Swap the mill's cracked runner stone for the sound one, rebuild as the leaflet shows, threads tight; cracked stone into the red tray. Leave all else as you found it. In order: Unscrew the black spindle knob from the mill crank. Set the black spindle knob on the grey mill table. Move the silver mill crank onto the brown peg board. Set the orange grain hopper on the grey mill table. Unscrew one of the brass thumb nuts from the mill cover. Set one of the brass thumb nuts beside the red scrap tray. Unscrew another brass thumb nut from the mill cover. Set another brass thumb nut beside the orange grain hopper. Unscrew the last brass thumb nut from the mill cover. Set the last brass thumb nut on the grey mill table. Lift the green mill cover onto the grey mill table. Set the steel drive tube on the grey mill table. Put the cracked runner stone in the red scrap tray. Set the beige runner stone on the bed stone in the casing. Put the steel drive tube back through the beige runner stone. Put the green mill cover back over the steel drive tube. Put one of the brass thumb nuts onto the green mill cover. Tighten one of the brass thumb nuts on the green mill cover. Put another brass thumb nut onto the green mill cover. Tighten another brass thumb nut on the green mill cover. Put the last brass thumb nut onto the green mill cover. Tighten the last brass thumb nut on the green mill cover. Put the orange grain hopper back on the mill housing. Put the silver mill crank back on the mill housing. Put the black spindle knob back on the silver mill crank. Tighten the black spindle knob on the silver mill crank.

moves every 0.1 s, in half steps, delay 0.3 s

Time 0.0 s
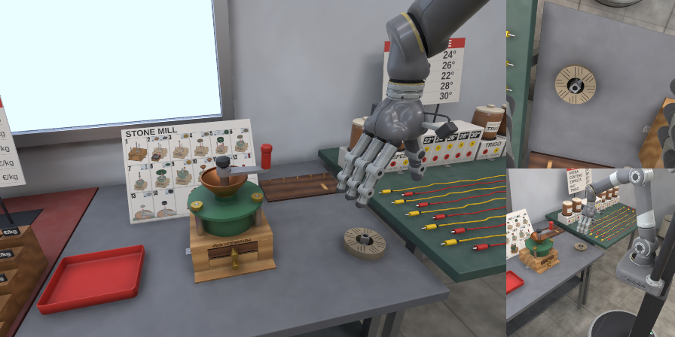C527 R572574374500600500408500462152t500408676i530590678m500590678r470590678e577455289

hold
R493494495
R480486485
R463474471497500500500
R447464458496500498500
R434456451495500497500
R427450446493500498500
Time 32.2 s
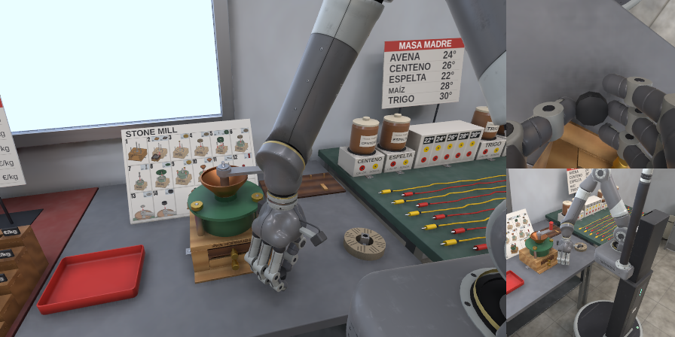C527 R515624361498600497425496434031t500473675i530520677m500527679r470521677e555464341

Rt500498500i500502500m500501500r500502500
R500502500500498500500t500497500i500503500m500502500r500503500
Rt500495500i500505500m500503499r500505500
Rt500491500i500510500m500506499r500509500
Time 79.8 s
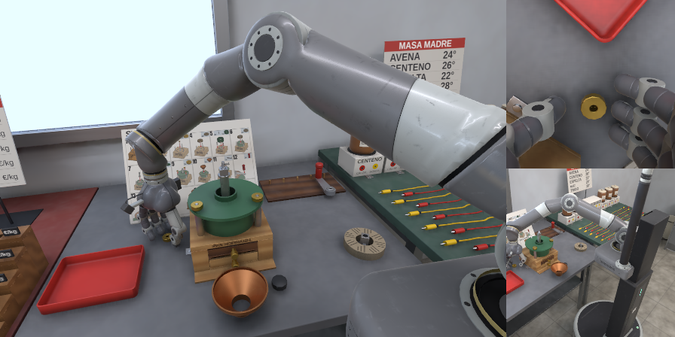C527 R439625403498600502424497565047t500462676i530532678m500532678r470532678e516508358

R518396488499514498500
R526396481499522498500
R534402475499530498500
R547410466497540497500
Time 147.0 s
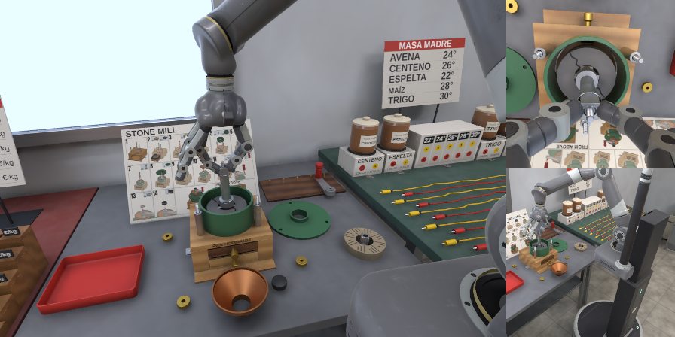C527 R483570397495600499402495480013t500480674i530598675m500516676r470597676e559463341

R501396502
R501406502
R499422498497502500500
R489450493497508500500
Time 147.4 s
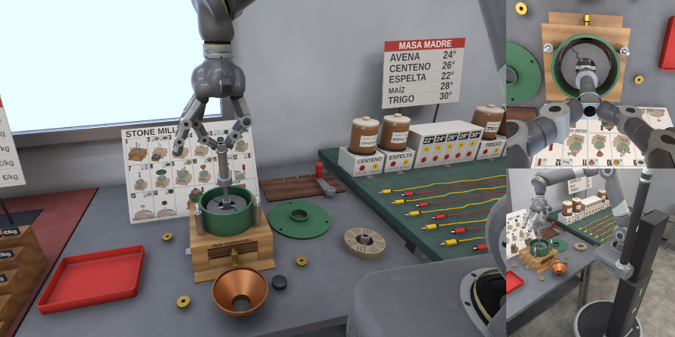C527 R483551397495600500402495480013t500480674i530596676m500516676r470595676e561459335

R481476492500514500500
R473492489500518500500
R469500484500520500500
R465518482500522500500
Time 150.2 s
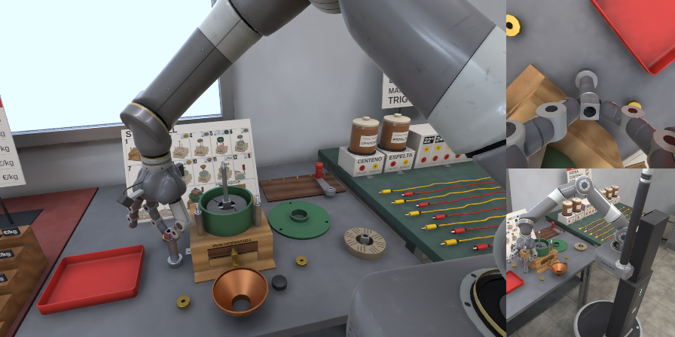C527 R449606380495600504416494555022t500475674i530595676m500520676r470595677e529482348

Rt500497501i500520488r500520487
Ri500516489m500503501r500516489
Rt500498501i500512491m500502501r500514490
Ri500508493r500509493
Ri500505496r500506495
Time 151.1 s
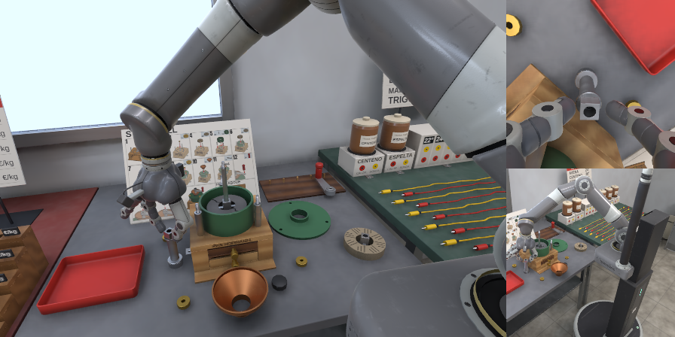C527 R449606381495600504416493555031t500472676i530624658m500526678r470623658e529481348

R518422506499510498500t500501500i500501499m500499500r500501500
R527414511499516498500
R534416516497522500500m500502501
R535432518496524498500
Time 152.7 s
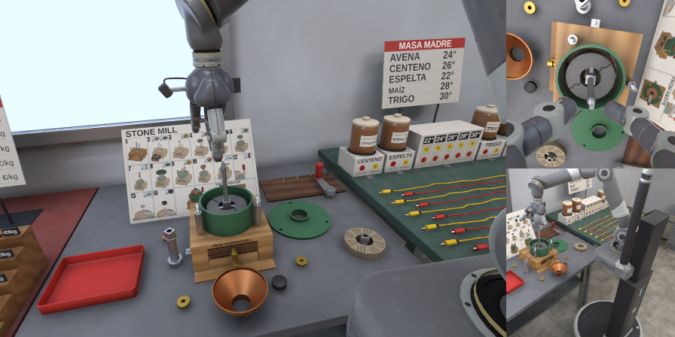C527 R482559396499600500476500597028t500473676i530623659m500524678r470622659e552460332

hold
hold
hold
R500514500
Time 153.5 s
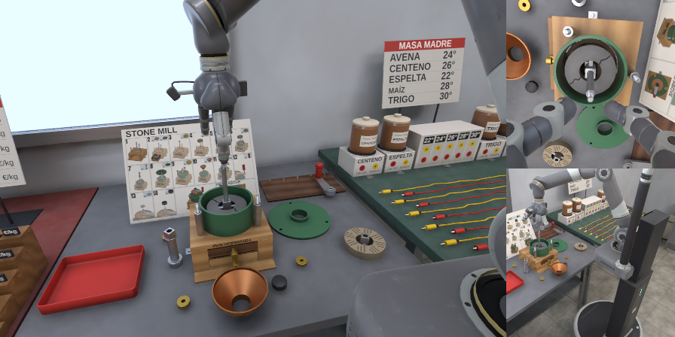C527 R484563397500600500479500598028t500473676i530623659m500524678r470622659e552461333

R500590500
R500584500
R500572500
R502552499
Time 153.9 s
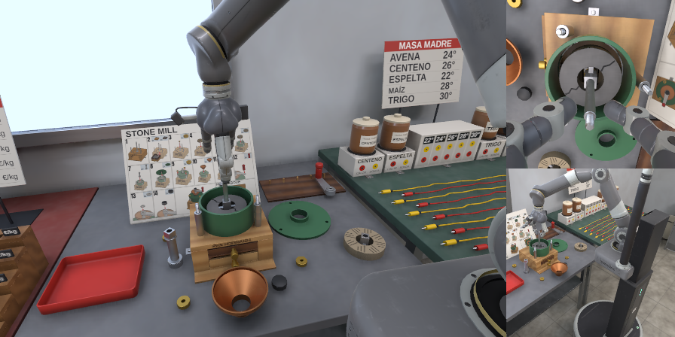C527 R484580397500600500479500598028t500473676i530623659m500524678r470622659e549466341

R502532499
R500512500
R500504500
Rt500504500i500502498m500495500r500502498
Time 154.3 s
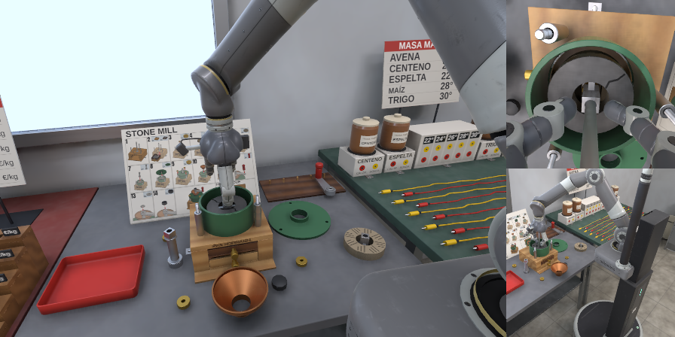C527 R484595397500600500479500598028t500473676i530623659m500524678r470622659e546470345

hold
hold
Rt500504500m500495500
R501504502t500504500
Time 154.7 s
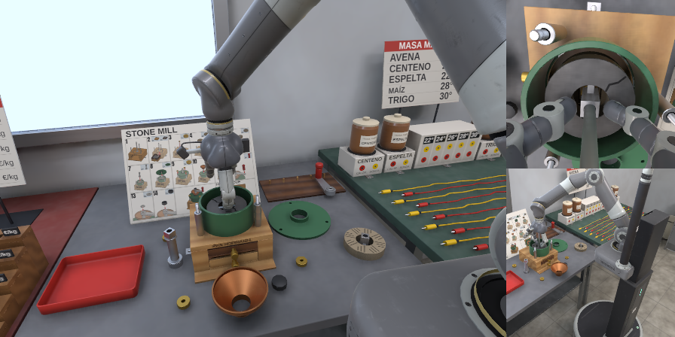C527 R484595397500600500479500598024t500474676i530622659m500522678r470622660e546470345

Rt500505500m500501500
Rm500501500
Rt500506498i500502498m500489496
Rt500519492i500499501m500468485r500499500
Rt500530484i500495504m500453471r500496503
Rt500529485i500492506m500455473r500493505
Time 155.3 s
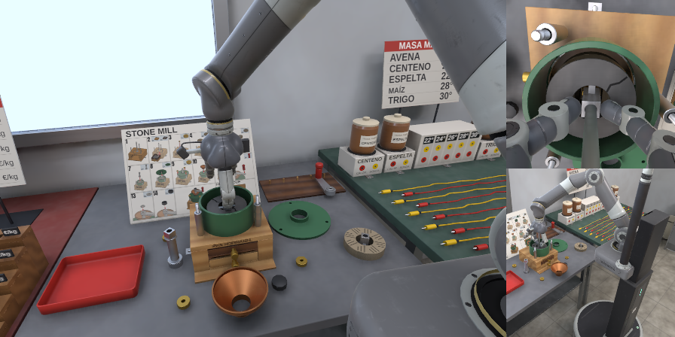C527 R484595397500600500479500598018t500478676i530622660m500520678r470621660e546470345

Rt500527487i500491507m500458476r500494504
Rt500525488i500492506m500460477r500496503
Rt500524489i500492505m500461478
Ri500496503m500462479r500501499
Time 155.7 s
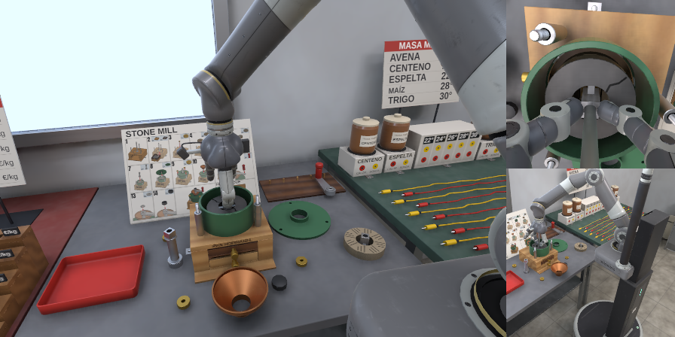C527 R484595397500600500479500598013t500480674i530614666m500517677r470610669e546470345

R500492500t500523490i500497502
R501474502i500496502m500463480
R501444502i500499501
R502412499t500522490i500499501m500464481
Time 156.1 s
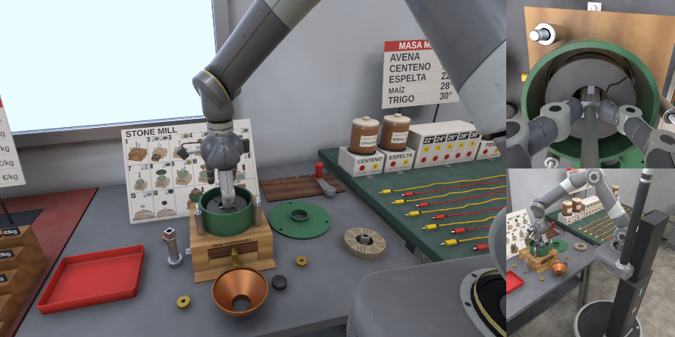C527 R484595397500600500479500598013t500480675i530608670m500517677r470606672e546470345

R502390499i500497501m500465481
R501382502i500499500m500465482r500505497
R500388500t500521491i500502499m500466482
R500398500m500467483
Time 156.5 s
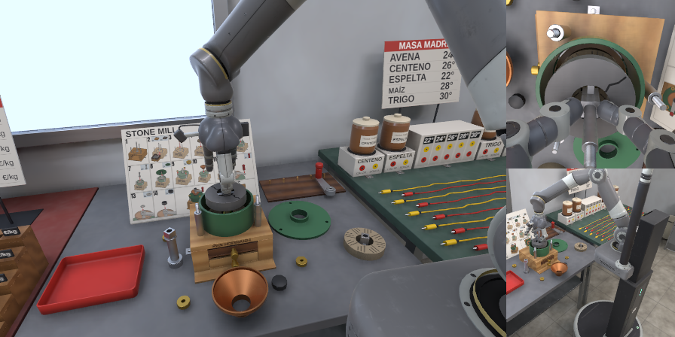C527 R484579397500600500479500598013t500480675i530606672m500516677r470603673e550464338

R492416496
R474442490
R448468481t500520492m500468484
R419492471
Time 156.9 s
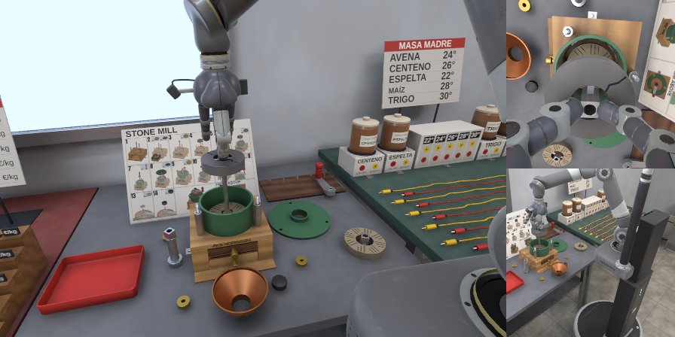C527 R483557397499600500479500598014t500480675i530605672m500516677r470608671e553460332

R405514466
R404536465m500469484
R408550467t500518492m500470485
R411556467
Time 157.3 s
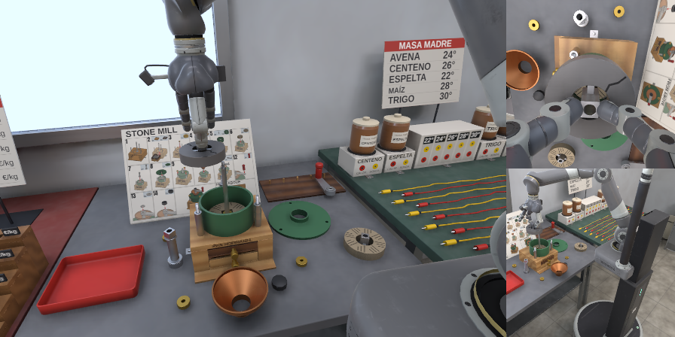C527 R467555391500600500479500598014t500480675i530606672m500516678r470608670e545464334

R412556468m500471486
R412556468
R412556468m500472486
R411558467t500517493
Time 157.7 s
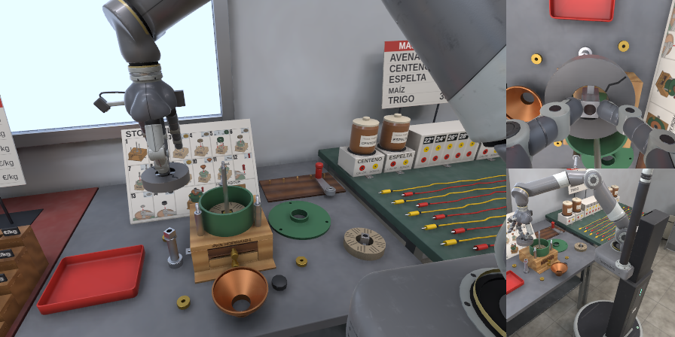C527 R447567384501600500479501598014t500480675i530606672m500516678r470608670e531473338

R411558467
R411556467
R413554470
R418552472
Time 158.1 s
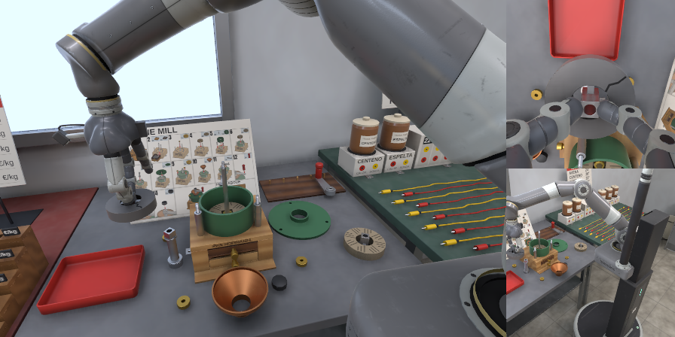C527 R428581376501600500479501598014t500480675i530606672m500517678r470608670e515487339

R431544476
R451530481
R472514492
R489502499
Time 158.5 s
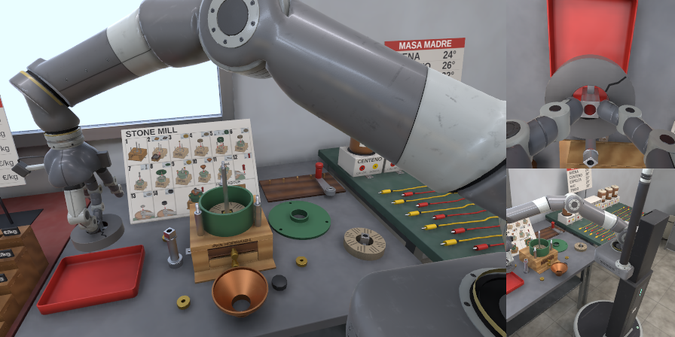C527 R410593370501600500479501598014t500480675i530606672m500517678r470608670e501504336

hold
hold
hold
R500514500
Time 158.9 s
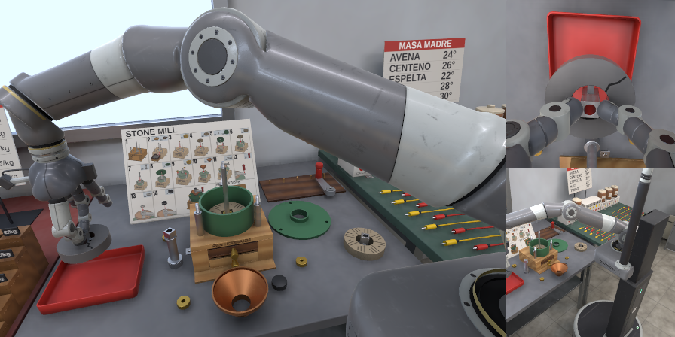C527 R406595368500600500479500598014t500480675i530606672m500517678r470608670e497509335

R500536500
R503564500e496524514
R501580502e494534515
R503584500e490538513
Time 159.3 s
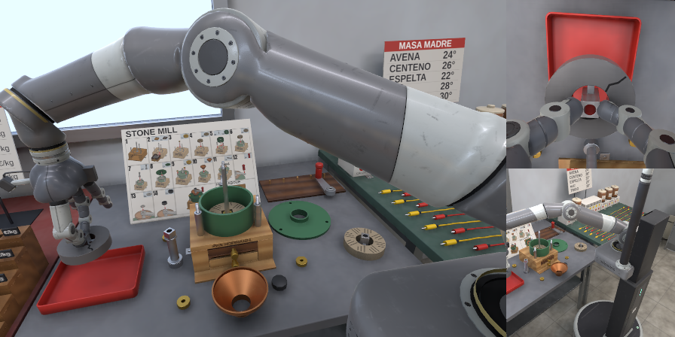C527 R406600368500600500479500598014t500480675i530606672m500517678r470608670e497511336

R500572497
R500548497
R502530499t500513495m500479491
R501512502t500504498i500501500m500492497
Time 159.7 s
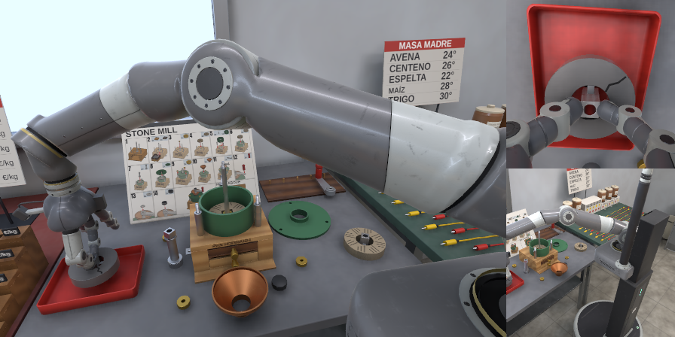C527 R406618369500600500479500598014t500480675i530606672m500517678r470608670e495519338

R501502502t500499500m500501500
Rt500498500m500502500
Rt500497500i500500501m500503500
Rt500496500i500498502m500504500
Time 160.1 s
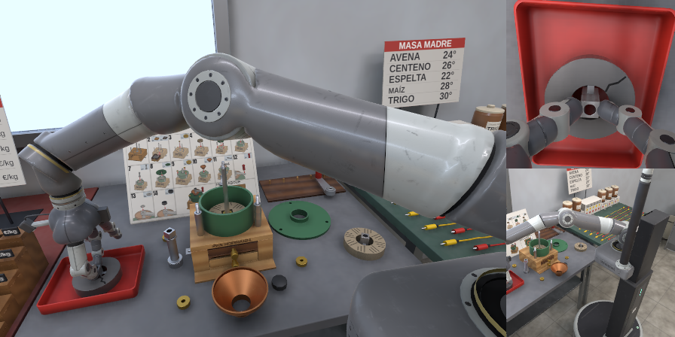C527 R406621368500600500479500598016t500478675i530606672m500517678r470608670e495521339

Rt500496500i500499501
Rt500496501
Rt500496501
Rm500502500
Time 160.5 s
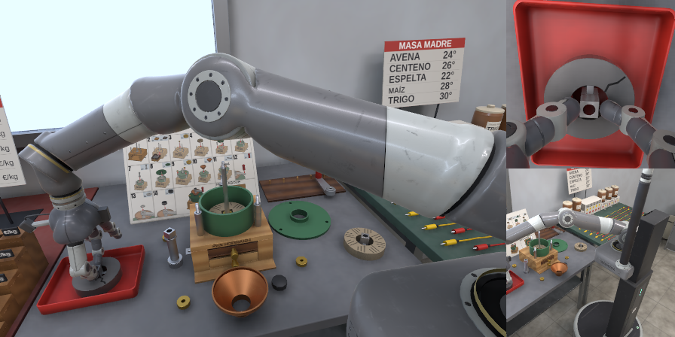C527 R406621369500600500479500598022t500476675i530605672m500521678r470608670e495521339

Rt500496501
Rm500502500
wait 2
R500484497t500497501
R503464497
R514446501500498500500t500501500i500508495m500502500r500506496
R535438505500496500500i500513491r500511491
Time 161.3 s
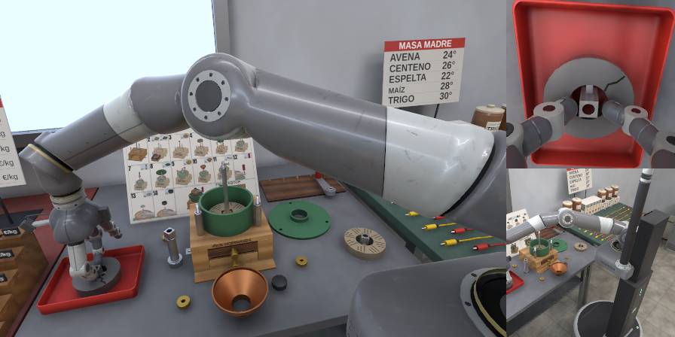C527 R406620369500600500479500598027t500473675i530605672m500523678r470608670e495520339

R560436507500492500500i500510493
R581436511500486500500t500501500i500512490r500506495
R593438512499484498500i500507494r500506495
R595440512499486498500i500507494r500513489
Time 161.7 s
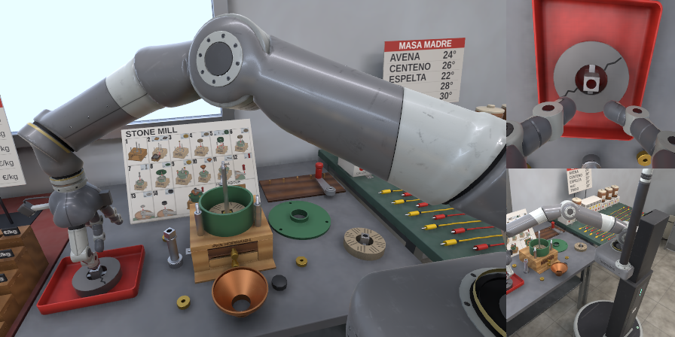C527 R413608369499600501476499597028t500473676i530615665m500524678r470613667e502505340

R593442512499486498500i500505496
R593440512499484498500
R595442512497484497500r500505496
R595442512497486497500r500504496e577442494
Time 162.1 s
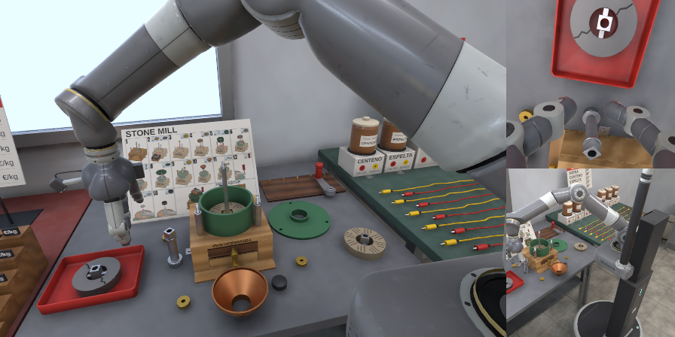C527 R431596372499600501466499594028t500473676i530623659m500525678r470617664e515489341

R594442514499486498500r500502498
R594440514499484498500
R593440512499484496500
R593442512499486496500
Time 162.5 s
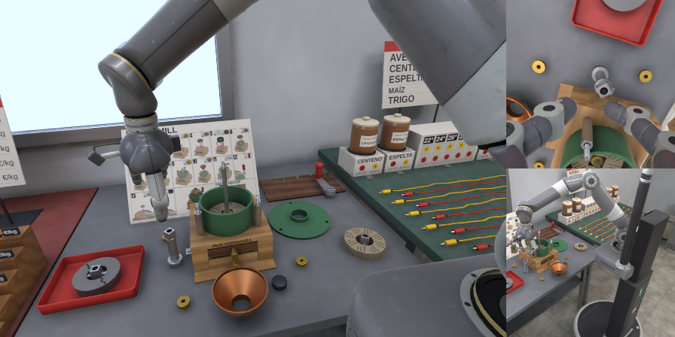C527 R454582375498600501454499589028t500473676i530624658m500525678r470624657e537470339

R593442512499486498500
R594442514499484498500
R597446514497484497500
R599456514497484497500
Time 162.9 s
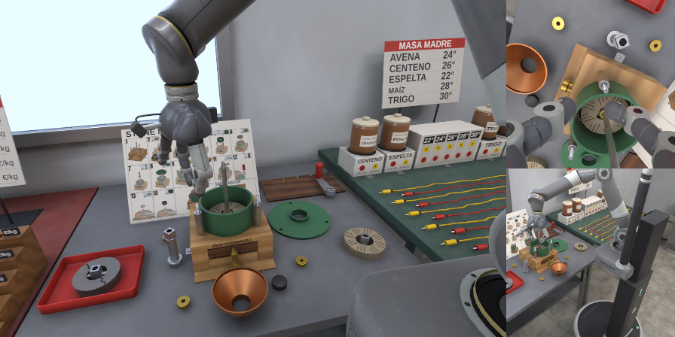C527 R475569378499600501444499583028t500473676i530624658m500525678r470625657e553459330

R605474515499484498500
R608490515499484498500
R602508515499484498500
R594526514499484498500
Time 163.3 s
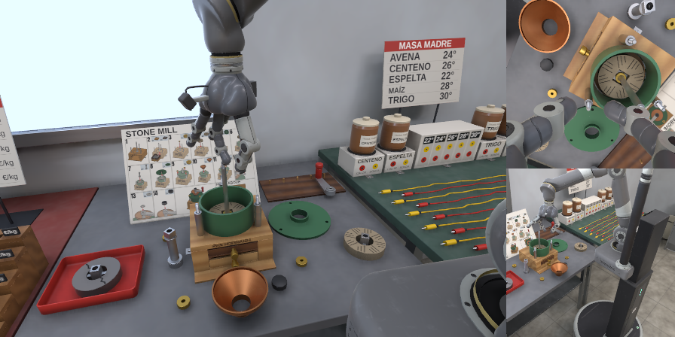C527 R497560381499600501434499575028t500473676i530624658m500525678r470625657e564452318

R588544513499486498500
R587558512499486498500
R584566511500486497500
R584568511502488499500
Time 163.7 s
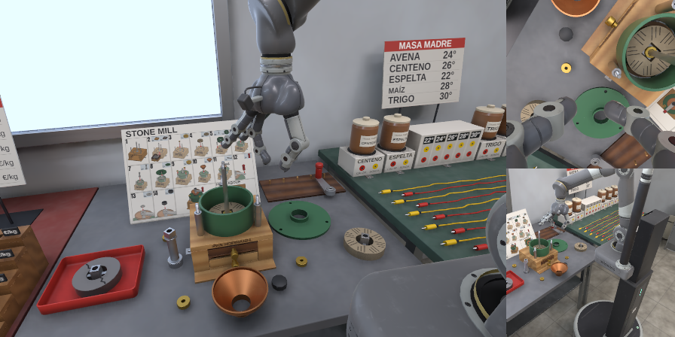C527 R516564383499600500426499567028t500473676i530624658m500525678r470625657e569451312

R584568511500488500500
R587568512500486500500
R587570512502486499500
R586568510502486499500
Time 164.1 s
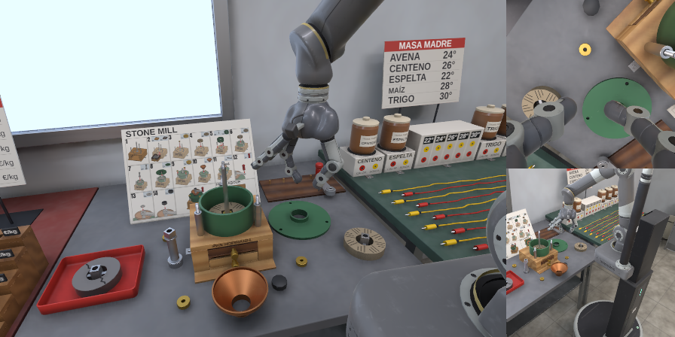C527 R537580386499600500419500558028t500473676i530624658m500525678r470625657e572451316

R586568510502486499500
R584568511502488499500
R581566511502488499500
R574558509502488499500
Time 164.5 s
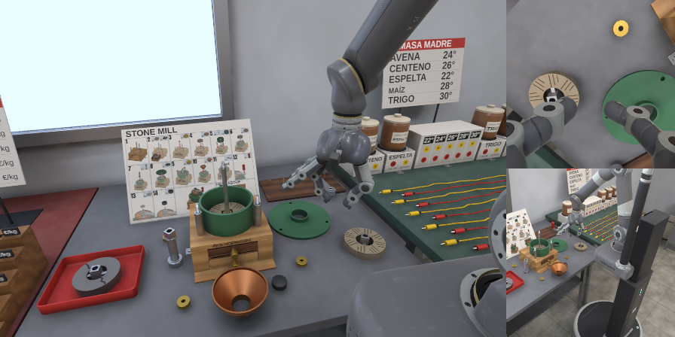C527 R556596389499600500413500549028t500473676i530624658m500525678r470625657e577454325

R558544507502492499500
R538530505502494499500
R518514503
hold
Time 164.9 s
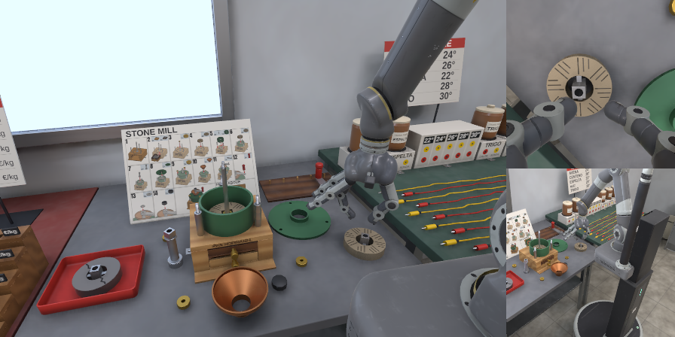C527 R572608391499600500409500541028t500473676i530624658m500525678r470625657e583458335

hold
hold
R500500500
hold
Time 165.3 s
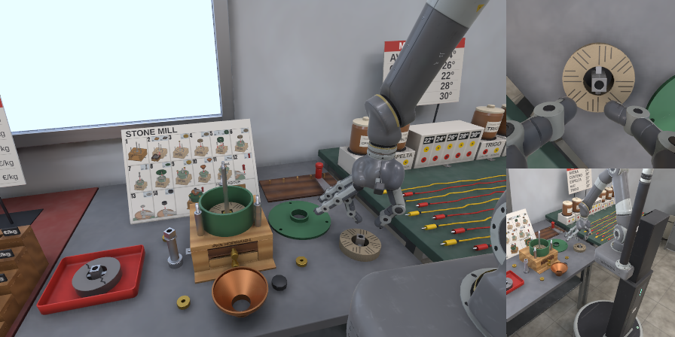C527 R574610391500600500408500540028t500473676i530624658m500525678r470625657e584459337

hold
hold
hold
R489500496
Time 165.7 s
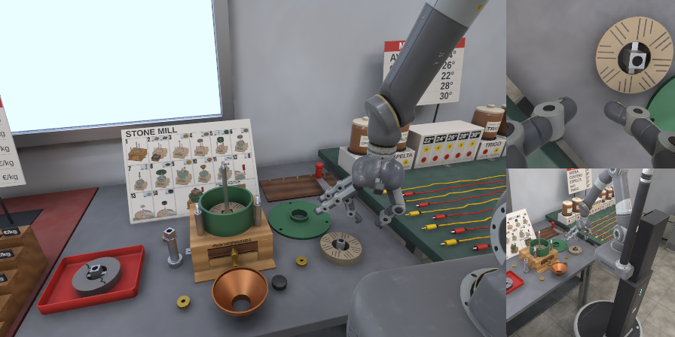C527 R574610391500600500408500540028t500473676i530624658m500525678r470625657e583459337

R474500493
R457500489500498500500
R445500486500496500500
R438500484
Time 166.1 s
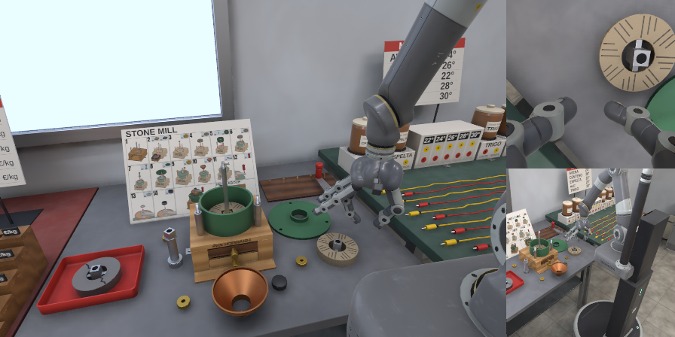C527 R572610390500600500408500540028t500473676i530624658m500525678r470625657e582459337

R439500485498498501500
R451500488498498501500
R468500493
R485500497
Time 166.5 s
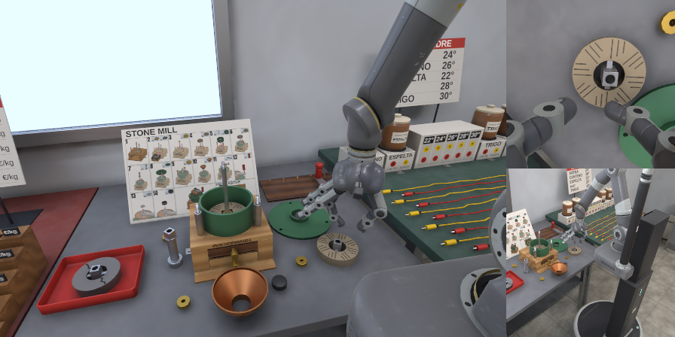C527 R559610387500600500407500538028t500473676i530624658m500525678r470625657e577458336

R496500498
hold
hold
hold
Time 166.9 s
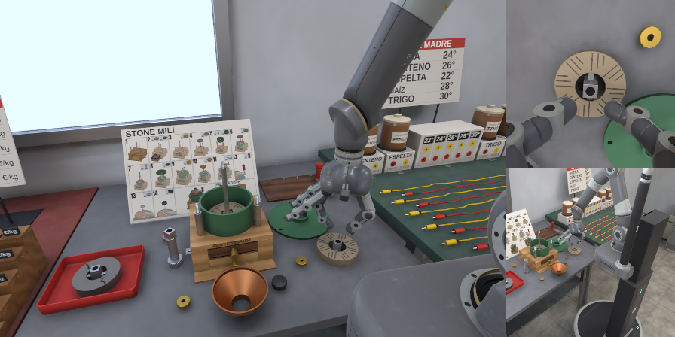C527 R554610386500600500407500538028t500473676i530624658m500525678r470625657e575459336

hold
hold
R500502503
hold
R500500500
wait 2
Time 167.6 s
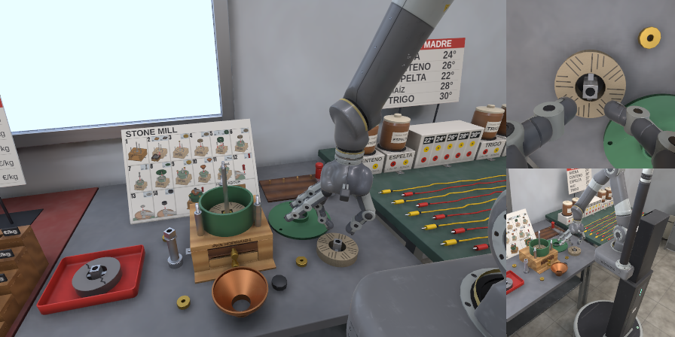C527 R554611386500600500407500538028t500473676i530624658m500525678r470625657e575459337

R500514500
R500528500
R500542500
R500548500500502500500
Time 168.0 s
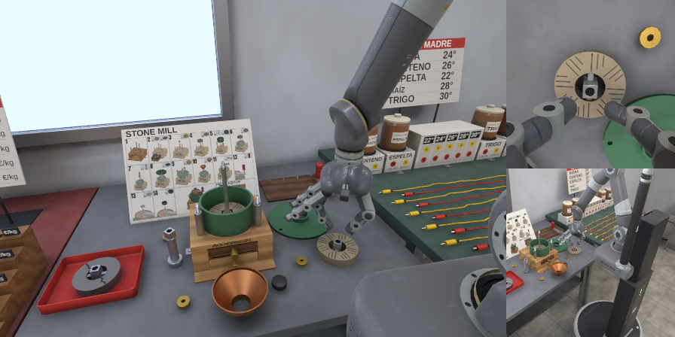C527 R554611386500600500407500538028t500473676i530624658m500525678r470625657e575459338

R501542502
R500528500
R502514499
hold
